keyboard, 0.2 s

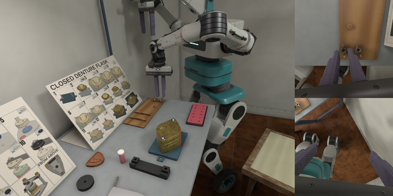R -11 161 1182, 0 100 0, -41 0 91, 128. L 31 445 878, 0 100 0, -95 0 30, 20. Base. Camera 497, -4 46 89, 100 9 0

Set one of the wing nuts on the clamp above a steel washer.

L> d1 f11
